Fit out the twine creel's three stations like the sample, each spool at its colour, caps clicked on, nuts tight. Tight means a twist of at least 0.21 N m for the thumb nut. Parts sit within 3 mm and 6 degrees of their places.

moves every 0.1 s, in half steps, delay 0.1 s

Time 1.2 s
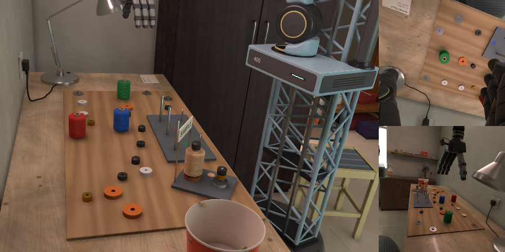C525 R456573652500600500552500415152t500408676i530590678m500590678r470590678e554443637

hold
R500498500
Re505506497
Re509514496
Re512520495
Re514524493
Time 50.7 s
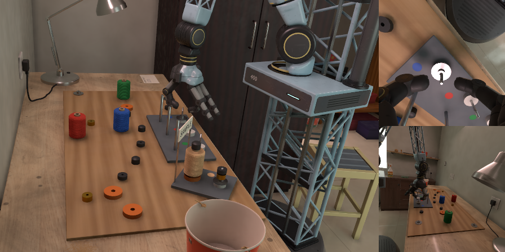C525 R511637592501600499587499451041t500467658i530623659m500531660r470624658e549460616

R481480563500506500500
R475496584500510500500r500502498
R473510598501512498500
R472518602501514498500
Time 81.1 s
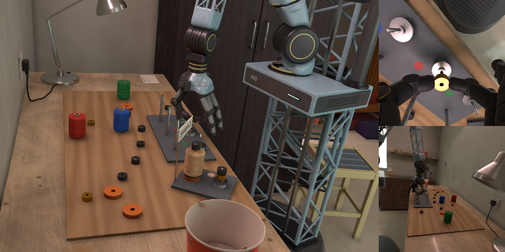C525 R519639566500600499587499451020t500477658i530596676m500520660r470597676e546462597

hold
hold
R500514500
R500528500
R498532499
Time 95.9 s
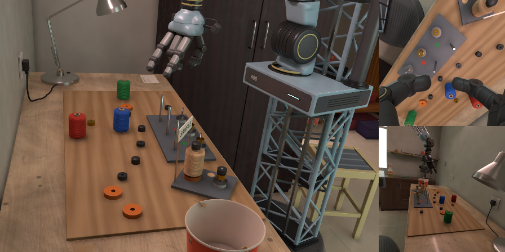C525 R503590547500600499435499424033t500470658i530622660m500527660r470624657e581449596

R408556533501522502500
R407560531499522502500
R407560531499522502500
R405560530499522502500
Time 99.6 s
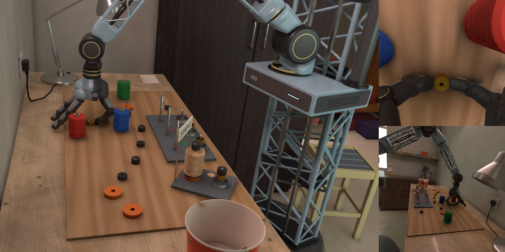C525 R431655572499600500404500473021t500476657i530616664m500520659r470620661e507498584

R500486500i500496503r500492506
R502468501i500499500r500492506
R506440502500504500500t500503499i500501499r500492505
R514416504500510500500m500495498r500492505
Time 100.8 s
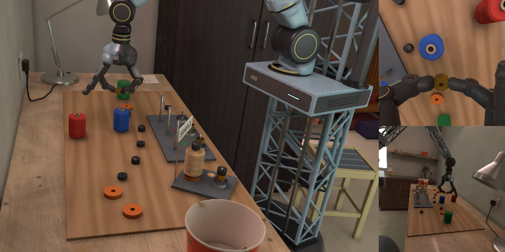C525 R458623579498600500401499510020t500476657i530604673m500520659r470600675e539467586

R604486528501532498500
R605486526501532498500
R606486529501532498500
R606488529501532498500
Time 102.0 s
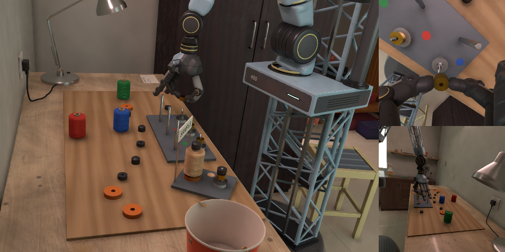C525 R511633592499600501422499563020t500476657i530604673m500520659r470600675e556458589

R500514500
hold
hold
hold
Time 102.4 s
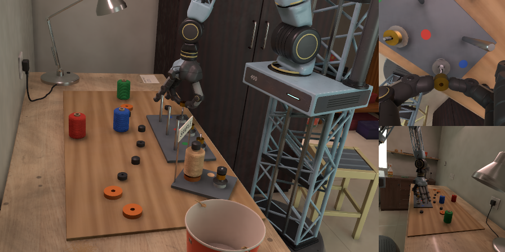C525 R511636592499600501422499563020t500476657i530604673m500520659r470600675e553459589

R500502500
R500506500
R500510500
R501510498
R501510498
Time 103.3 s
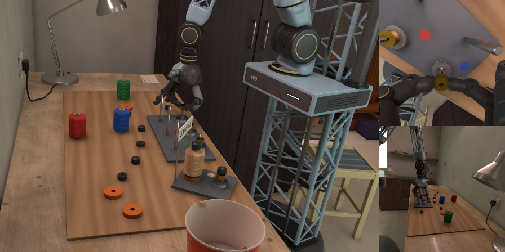C525 R511639592500600501422499563020t500476657i530604673m500520659r470600675e550461589

hold
hold
R500514500
R500528500
R500532500
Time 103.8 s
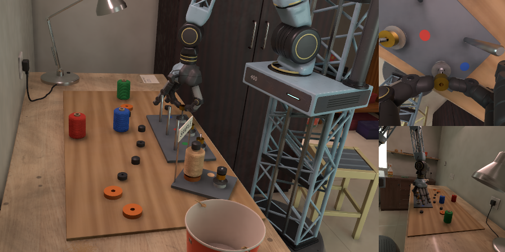C525 R511641592499600501422499563020t500476657i530604673m500520659r470600675e546463589

R500524500t500502500i500503498m500496499
R502514501t500501500i500501499m500499500
R500506500t500499500i500501500m500501500
hold
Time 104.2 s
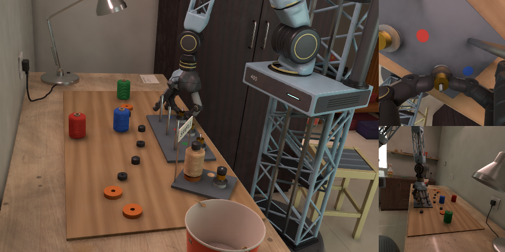C525 R511646592500600501422499563021t500476658i530604673m500520660r470600675e542465589

R500500500t500499500i500502499
Rt500499500m500501500
Rt500497500i500501500m500503500r500502499
Rt500497500i500501499
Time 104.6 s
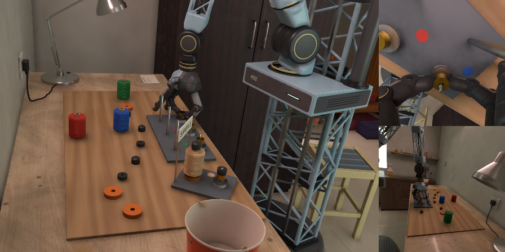C525 R511646592499600501422499563024t500474657i530605672m500522660r470600675e542465589

Ri500503498r500504498
R500498500t500499500i500512492r500513492
R500492500i500511493m500501500r500513491
R500474500i500514489r500512492
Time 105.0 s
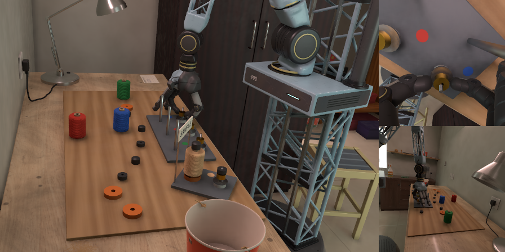C525 R511645592499600501422499563029t500472657i530611668m500524660r470610669e543465589

R500458500i500508494r500510492
R502450501i500508493r500511491
R502454501i500507494r500505495
R500470500i500505496r500508493
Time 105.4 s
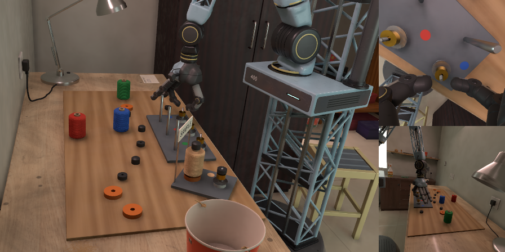C525 R511637592499600500422499563029t500472657i530619662m500525660r470619662e551460589

Ri500505496r500505496
Ri500505496
Rr500502498
Rt500500501i500501499m500501501
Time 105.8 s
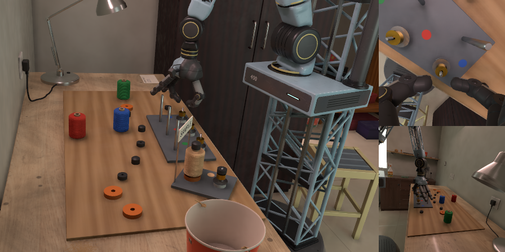C525 R511635592499600500422499563029t500472657i530624658m500525660r470624658e555458589

Rt500493508i500496503m500508507r500496503
Rt500476519i500485512m500528518r500486511
Rt500454520i500474517m500550518r500475516
Rt500448512i500473516m500555510r500472516
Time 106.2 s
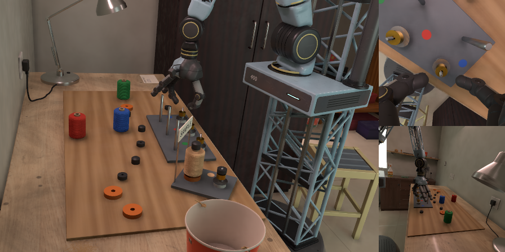C525 R511635592499600501422499563059t500459670i530616664m500542673r470616664e555458589

Rt500460503i500480511r500479511
Rt500475497i500489505m500518498
Rt500488497m500506499
Rm500503499
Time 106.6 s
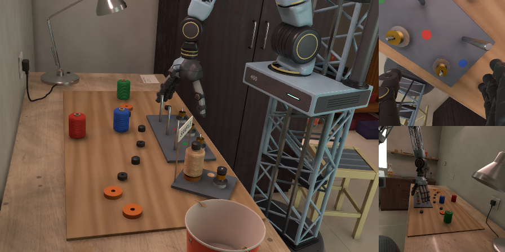C525 R511635592499600501422499563152t500411677i530592678m500589679r470592678e555458589

R500498500t500499499i500498500m500499500r500498500
R500486500t500504500i500495500m500495500r500494500
R498470499t500508500i500492500m500491500r500491500
R498450493t500510500i500490500m500490500r500490500
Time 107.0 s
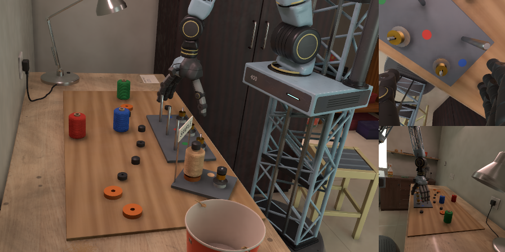C525 R511632592499600500422499563149t500413677i530585679m500585679r470585678e558457589

R494436484t500510499i500490499m500490499r500490499
R487432463500496500500t500508499i500490499m500490499r500490499
R482440445500492500500t500507499i500490499m500490499r500490499
R474456429501490498500t500506500i500489500m500490500r500490500
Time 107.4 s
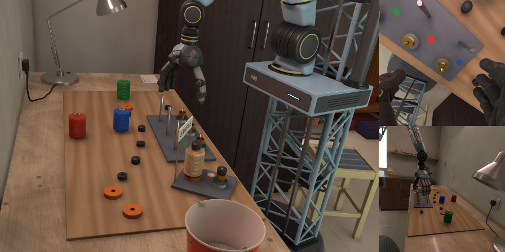C525 R508619585499600500420499561125t500423676i530572678m500571678r470571678e571452590

R471472422501490498500t500507500i500489500m500489500r500489500
R469484415500488500500t500508500i500489501m500489501r500489501
R470494413498488499500t500508499i500489500m500488500r500488500
R470500413498488499500t500509499i500488500m500488500r500488500
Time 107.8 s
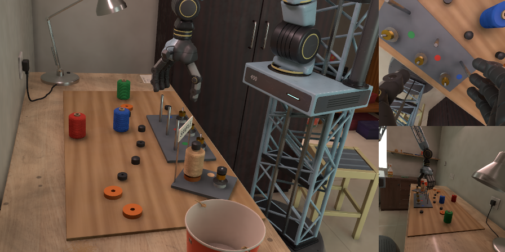C525 R502615568500600501416499554104t500431676i530559678m500558678r470559678e571453584

R467504415498488499500t500509500i500488500m500489500r500488500
R468502413500488500500t500509500i500489500m500489500r500489500
R470502413499488502500t500510500i500489500m500489500r500489500
R470504413498488501500t500511500i500488500m500488500r500488500
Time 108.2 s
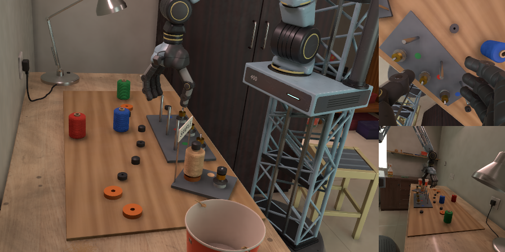C525 R495615553500600501412500547084t500440676i530547678m500547678r470546678e566456578

R469504415498488499500t500511500i500488500m500488500r500488500
R467504415498488499500t500511500i500488500m500488500r500488500
R470504413498488501500t500511500i500494500m500495500r500495500
R469502415499488502500t500511500i500495500m500495500r500495500
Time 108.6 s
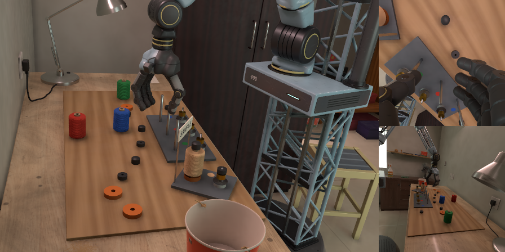C525 R488616532500600500408500539056t500453676i530532678m500532678r470532678e560462567

R469502415500488500500t500512500i500496500m500496500r500496500
R468504413498488499500t500512500
R469504415498490499500t500501500i500498500m500498500r500499500
R470508417498490501500t500503499i500497499m500497499r500497499
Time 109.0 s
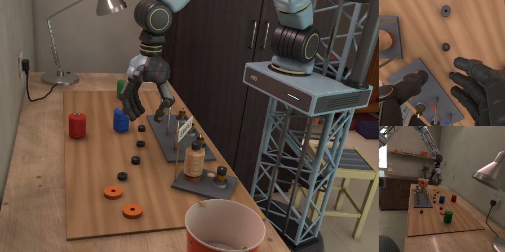C525 R481617515501600500405500531041t500465676i530528678m500528678r470529678e554469558

R471514416499488502500t500502500i500499500m500499500r500499500
R470528417500488500500t500505500
R471538424498488499500i500501500m500501500
R476554436498488501500t500501500i500499500m500499500
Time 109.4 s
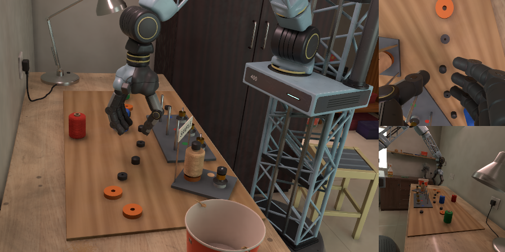C525 R475621500501600501403500524038t500467676i530528678m500527678r470528678e550475550

R481564447498490501500t500503499i500498500r500498500
R488572461499492502500t500501500i500501500m500501500r500501500
R490570477499494502500t500502500i500501500m500501500r500501500
R495558488
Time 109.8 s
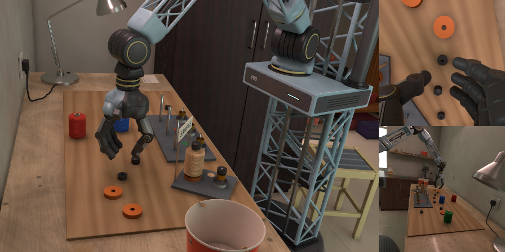C525 R471636489500600501401500516036t500469675i530527678m500528678r470528678e541489539

R499546496
R501532498
R500522500
R500510500
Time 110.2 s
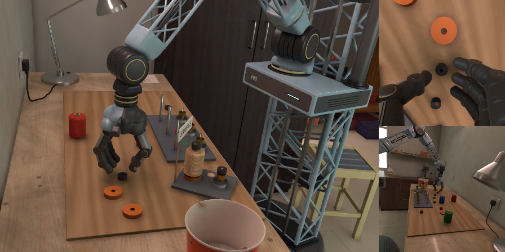C525 R471644488500600500401500516035t500470676i530528678m500528678r470528678e538493537

hold
hold
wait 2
R500508500
R502516499
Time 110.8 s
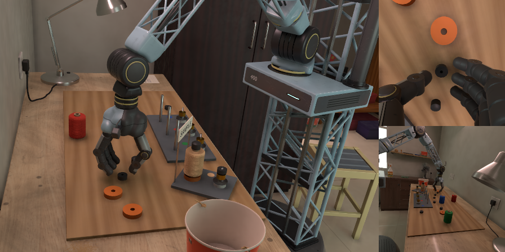C525 R471644488500600500401500516035t500470676i530528678m500528678r470528678e538494537

R502524499
R502524499
R500518500
R500512500t500501500i500499500m500499500r500499500
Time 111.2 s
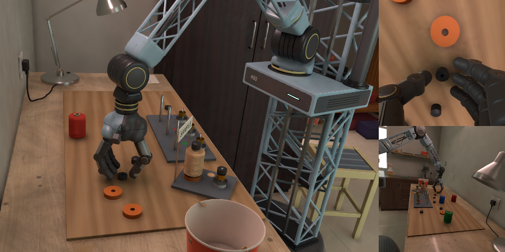C525 R471649488500600500401500516035t500470676i530528678m500528678r470528678e537496535

Rt500505500i500495500m500495500r500495500
R499502502r500492500
Ri500495500m500495500r500496500
Rt500504500i500495500m500495500r500495500
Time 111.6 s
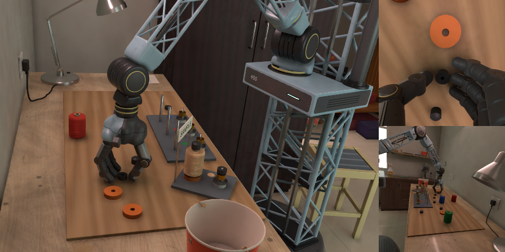C525 R471650488500600500401500516027t500474676i530524678m500524678r470523678e537497535

R500500500t500504500i500495500m500495500r500496500
Rt500499500i500501500m500499500r500500501
Rt500502499i500500499m500499499r500500499
Rt500505498i500499499m500497499r500499499
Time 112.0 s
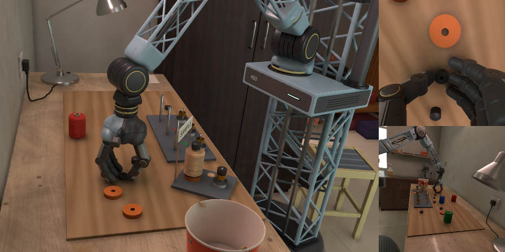C525 R471650488500600500401500516024t500475676i530521678m500522678r470520678e537497535

R500498500
R500486500
R502468501500498500500m500496499
R505440503500494500500i500499500m500495498
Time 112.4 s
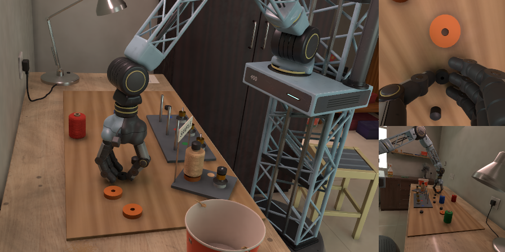C525 R471648488500600500401500516023t500477675i530519677m500523678r470519677e538495536

R510418509500488500500
R518406517501478498500
R526410528501470498500
R534420536501466498500
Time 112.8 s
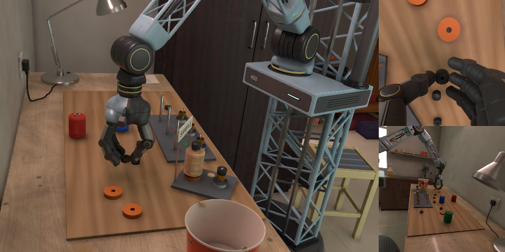C525 R474631490500600500400500504022t500477675i530519677m500522678r470519677e544483545

R542430542500464500500
R549442548500462500500
R556452554502462499500
R559460557502462499500
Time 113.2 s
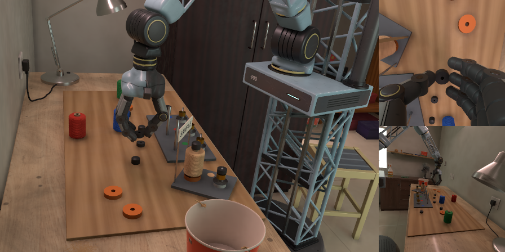C525 R483618499499600499402499478022t500477675i530518677m500522678r470519677e552470557

R561466560502462499500
R561468560501464498500
R561470560501464498500
R562472560502462499500
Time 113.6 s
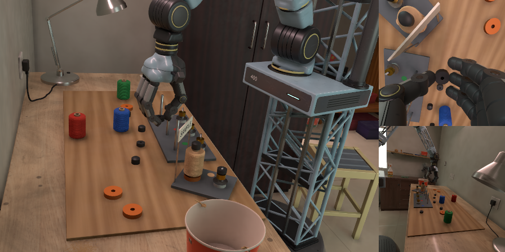C525 R496610511500600499412499453022t500477675i530518677m500522678r470519677e561461569

R562472560502462499500
R562474562502464499500
R562480562501464498500
R564494563501464498500
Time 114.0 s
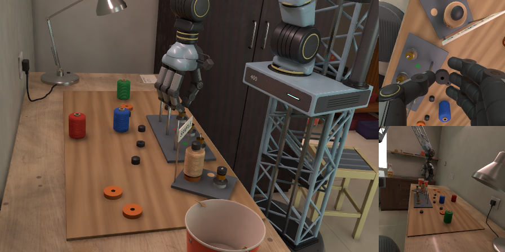C525 R508606522500600500426500433022t500477675i530518677m500522678r470519677e569455578

R562512560501464498500
R554536552502462499500
R544558543502462499500
R531576531502466499500
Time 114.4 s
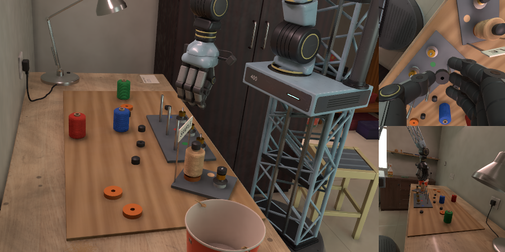C525 R522609535500600500449500414022t500477675i530518677m500522678r470519677e576452586

R521584522500470500500
R513578512500480500500
R507566506500488500500
R501546502
